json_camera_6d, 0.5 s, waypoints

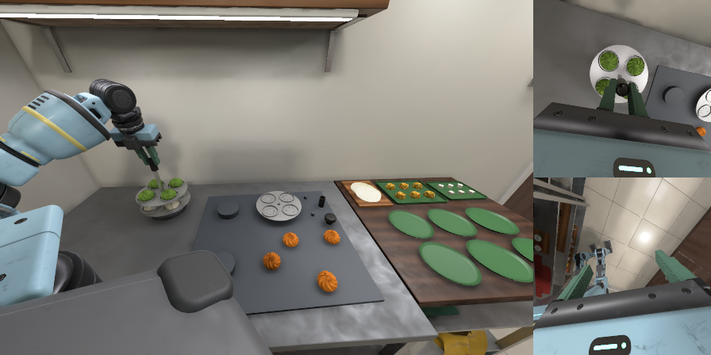R 399 268 -133, 0 85 52, 66 39 -64, 110. L -381 -56 589, -2 69 72, 100 -4 6, 21. Base. Head 49 32. Camera 1312, 0 -85 -52
{"right": {"position": [0.399, 0.268, -0.133], "rotation": [0.752, -0.345, 0.562, 0.660, 0.394, -0.640], "gripper": 0.110}, "left": {"position": [-0.381, -0.056, 0.589], "rotation": [-0.067, -0.718, 0.693, 0.998, -0.037, 0.059], "gripper": 0.021}, "base": [0.000, 0.000, 0.000], "head": [0.851, 0.551]}

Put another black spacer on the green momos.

{"right": {"position": [0.399, 0.268, -0.133], "rotation": [0.752, -0.346, 0.562, 0.660, 0.394, -0.640], "gripper": 0.110}, "left": {"position": [-0.381, -0.014, 0.615], "rotation": [-0.067, -0.718, 0.692, 0.998, -0.038, 0.058], "gripper": 0.000}, "base": [0.000, 0.000, 0.000], "head": [0.851, 0.551]}
